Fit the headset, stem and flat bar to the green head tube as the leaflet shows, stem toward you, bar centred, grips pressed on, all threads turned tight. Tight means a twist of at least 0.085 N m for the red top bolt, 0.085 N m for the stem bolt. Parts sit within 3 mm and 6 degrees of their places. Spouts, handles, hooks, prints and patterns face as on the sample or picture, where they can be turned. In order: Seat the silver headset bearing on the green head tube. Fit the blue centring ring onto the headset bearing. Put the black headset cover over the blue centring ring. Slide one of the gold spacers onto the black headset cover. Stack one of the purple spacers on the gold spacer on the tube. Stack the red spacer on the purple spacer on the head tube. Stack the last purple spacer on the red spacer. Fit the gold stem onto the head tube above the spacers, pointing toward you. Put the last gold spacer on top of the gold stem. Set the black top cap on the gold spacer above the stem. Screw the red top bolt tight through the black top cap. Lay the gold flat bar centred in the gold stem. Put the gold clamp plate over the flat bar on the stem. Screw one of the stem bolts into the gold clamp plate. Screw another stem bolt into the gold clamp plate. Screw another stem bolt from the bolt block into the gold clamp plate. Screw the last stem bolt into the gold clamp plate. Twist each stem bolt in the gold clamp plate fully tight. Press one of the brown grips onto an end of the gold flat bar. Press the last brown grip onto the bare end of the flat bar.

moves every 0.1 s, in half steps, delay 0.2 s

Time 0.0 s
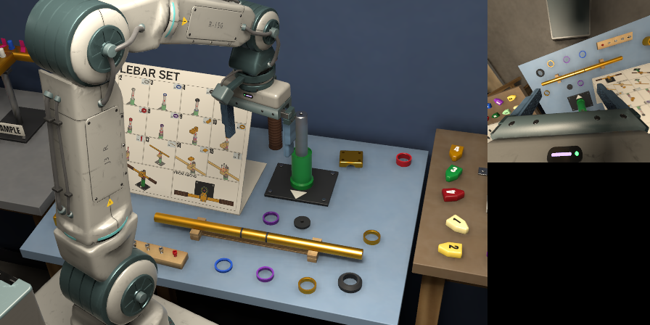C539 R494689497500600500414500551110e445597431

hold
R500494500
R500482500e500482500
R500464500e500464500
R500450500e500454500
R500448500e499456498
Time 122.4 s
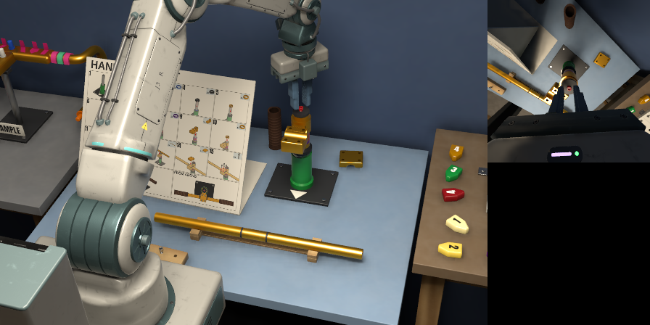C539 R515713559500600500577500563017e467614497

R500500500500376500500
R500500500500376500500
R500500500498378501500
R500502500498378501500
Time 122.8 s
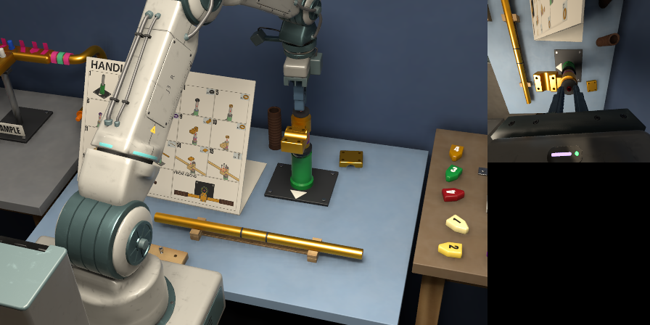C539 R515713559500600500500500600017e473613493

R502502499500376500500e537502479
R502500499500376500500
R502500499500376500500
R498502501500376500500
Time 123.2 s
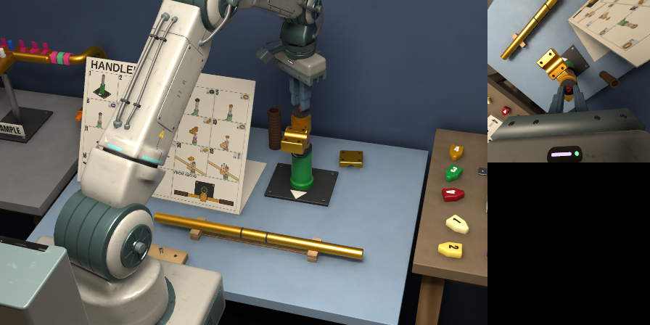C539 R515713559500600500430500571017e478613491

R498502501500376500500
R500500500499378498500
R502500499497378499500
R500502500498376501500
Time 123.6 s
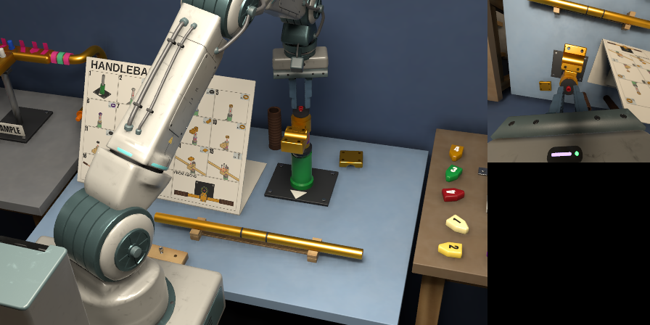C539 R515713559500600500402500480017e486615486

R500502500498376501500
R500500500500376500500
R499500498500376500500e535514480
R499502498500376500500
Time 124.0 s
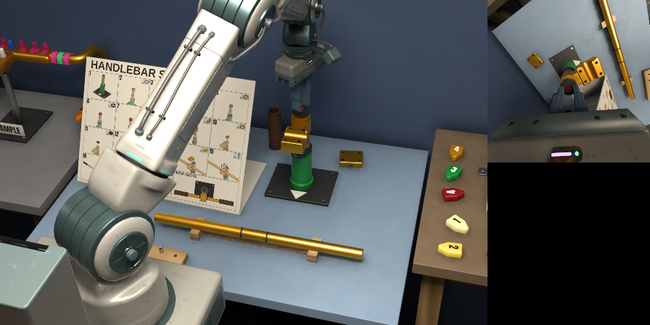C539 R516714560500600500453500412017e492617483

R502502499500378500500
R500502500498378501500
R498502501498376501500
R500504500500376500500
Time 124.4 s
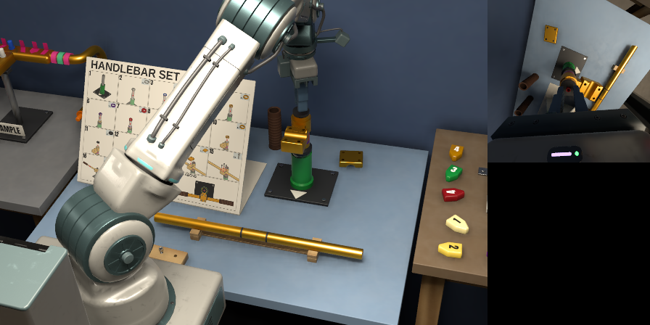C539 R516714559500600500539500408017e499620480

R500504500500384500500
R500502500500426500500
R500500500500470500500
hold
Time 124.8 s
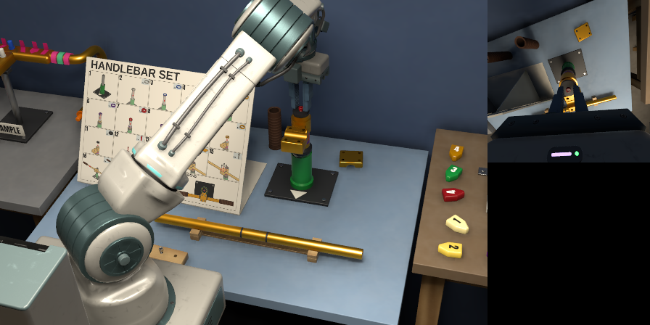C539 R516714559500600500591500460017e503624478

hold
R501502502
R501502504500502500482
R501500504
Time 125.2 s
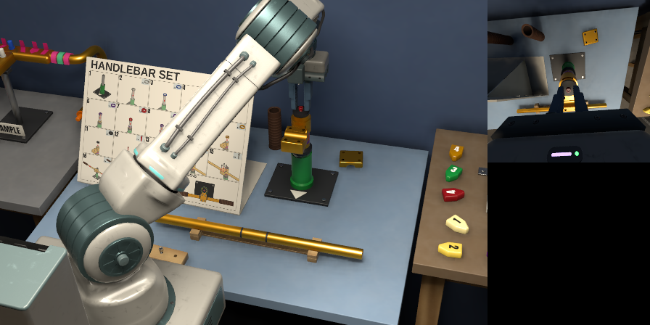C539 R516714559500600500596500472017e504624477

hold
R501498502500500500500
R501498502500508500500
R501498502500548500500
R501498502502594499500
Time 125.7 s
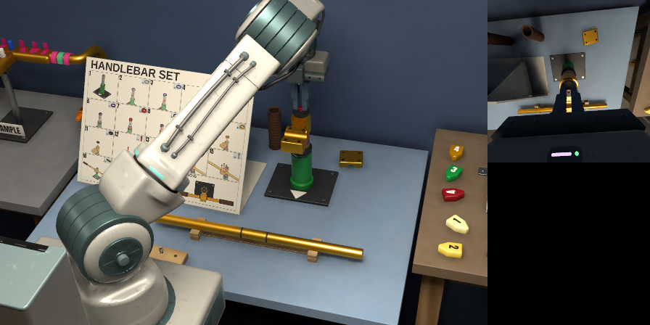C539 R516714560500600500596500471008e504625478

R501498502502620499500e477482512
R501498502501624497500
R501498502499624498500
R499498503500624500500
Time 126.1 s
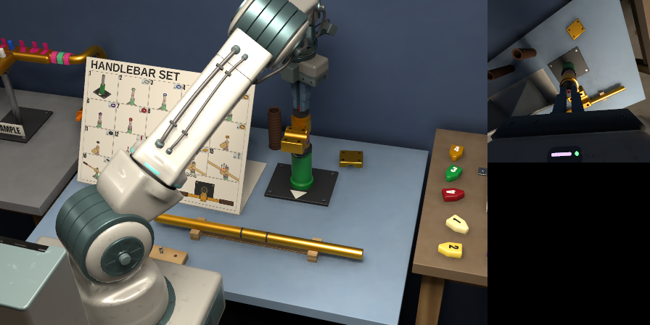C539 R516715560499600500567500426008e501622479

R499498503502624499500
R499498504502624499500
R497498505502624499500
R498498507502624499500
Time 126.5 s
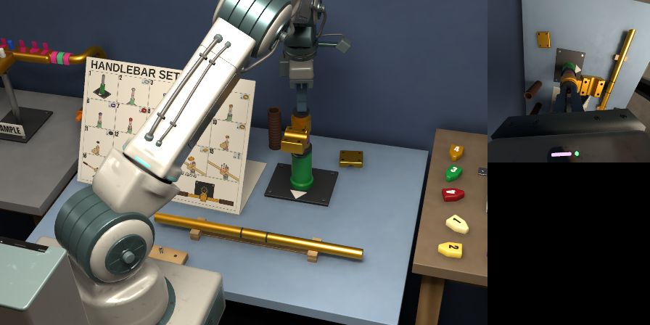C539 R516715559500600499485499401008e494619483

R500498506502624499500
R500498506502624499500
R501498508504624499500
R501498508504624499500
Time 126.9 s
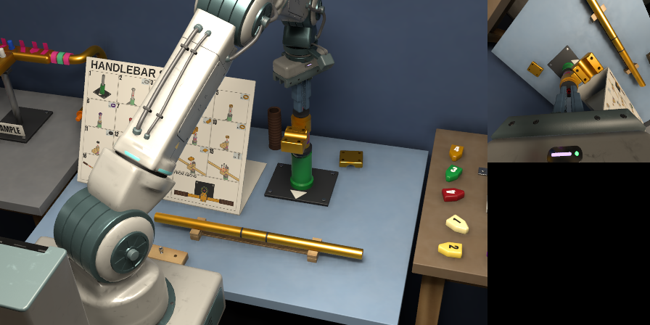C539 R516715559499600499409499459007e486616487

R501498508504624499500e473496515
R503498509501624497500e473498515
R503498509501622497500
R503496509503622497500
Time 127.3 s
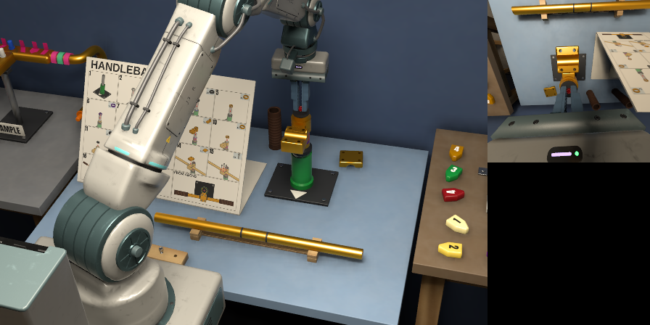C539 R515715559499600499411500545007e480615490

R504496507503624497500
R506496506503624497500
R506496506503624497500
R506496504503624497500
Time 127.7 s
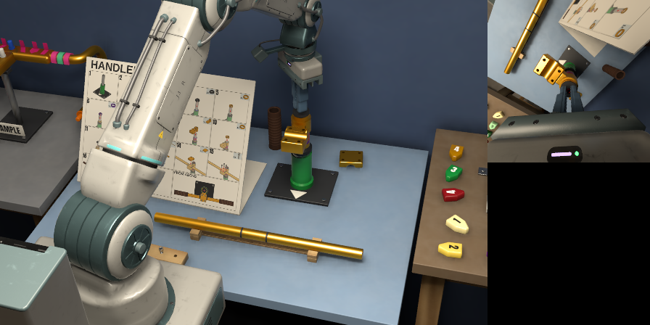C539 R515715559499600499467501594007e475615493

R506496504503624497500
R506496504501624497500
R505496503501624497500
R505496503501624497500
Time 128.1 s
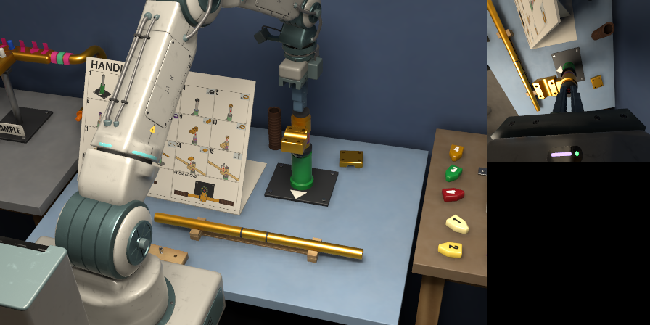C539 R515715560499600500561501579007e467616498

R504496501501624497500
R504496501502624499500
R503496501502624499500
R501496502499616498500
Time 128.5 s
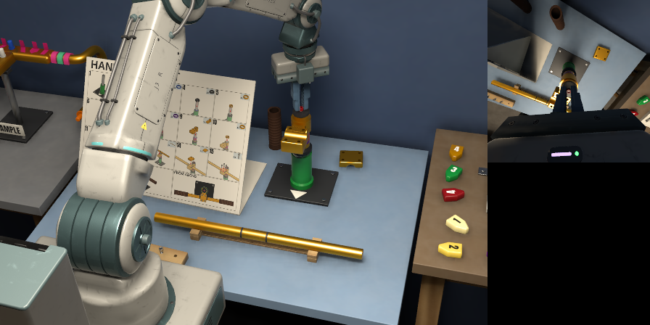C539 R516715560500600500599500514007e463617501

R501496502499574498500
R501496502500530500500
R501496502502506499500
hold
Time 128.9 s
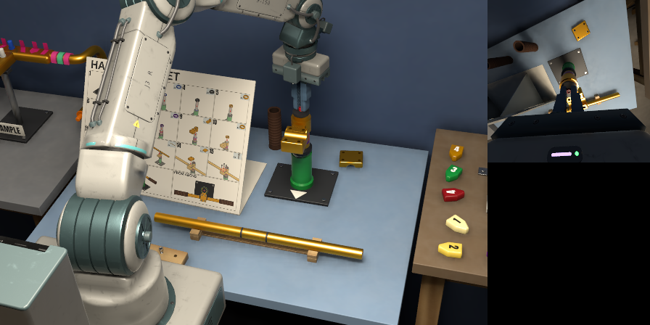C539 R516715560500600499582500442007e457620505

hold
R499496503500498500510
hold
hold
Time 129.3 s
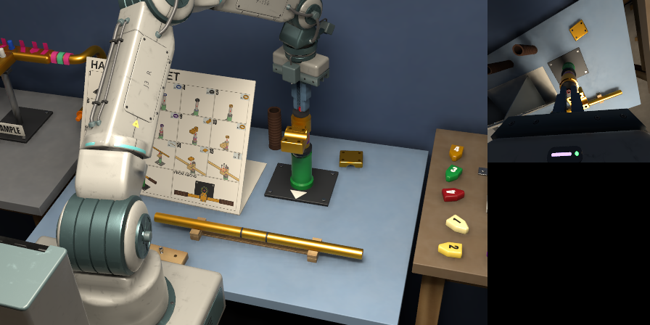C539 R516715560500600500580500440007e457620505

hold
R501500497500492500500
R501500497500450500500
R499498498500406500500
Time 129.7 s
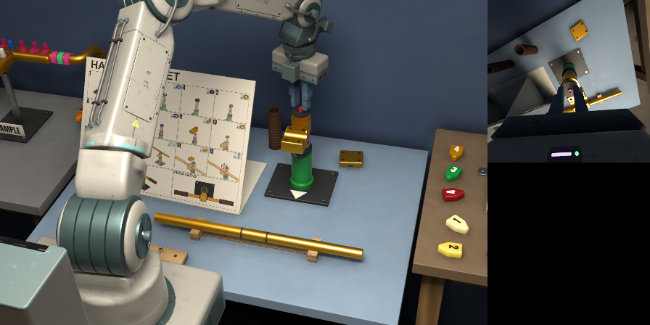C539 R516715560500600500581500441017e457620505

R500496500500382500500
R502496499500378500500
R502498499500376500500
R501500497500376500500
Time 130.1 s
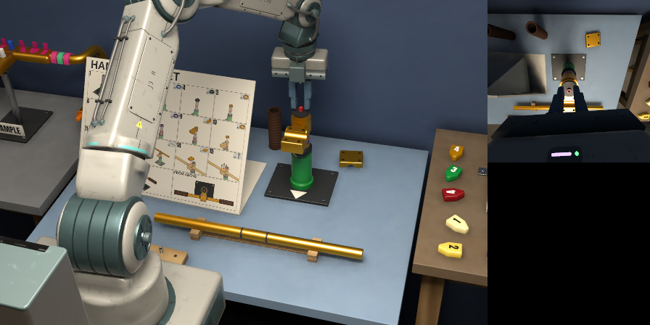C539 R516714560500600500600500502017e462617501

R502500499500376500500
R500500500500376500500
R498500501498376501500
R500500500497376499500e535496480
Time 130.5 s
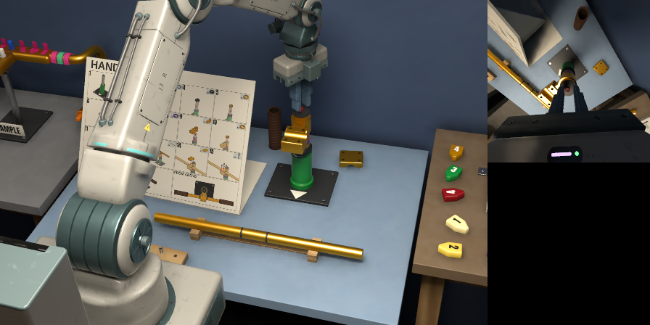C539 R516714560500600500570500572017e467615498

R500500500500376500500
R501500497500378500500
R499500498500378500500
R498500501500376500500
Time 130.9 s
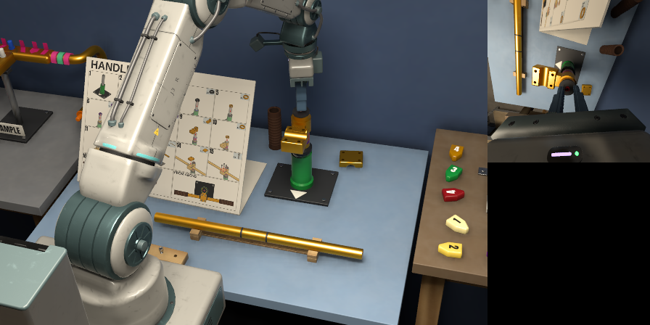C539 R516714560500600500488500599017e474614494

R500500500498376501500
R502500499498376501500
R500500500500376500500
R500500500500376500500
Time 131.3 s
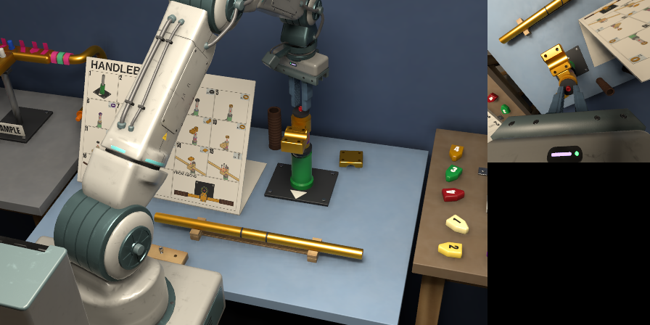C539 R516714560500600500411500545017e482614489

R499500498500378500500
R502500499498378501500
R500500500497376499500
R500500500499376498500
